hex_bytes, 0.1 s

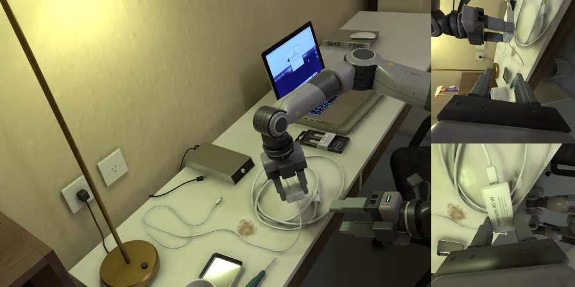R 73 672 726, 17 99 -3, 98 -16 8, 46. L 152 625 576, -79 34 50, 30 94 -17, 50. Camera 780, -10 56 82, 98 18 0

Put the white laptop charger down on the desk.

8B982A86E8388147589E67FF80080080080080077B
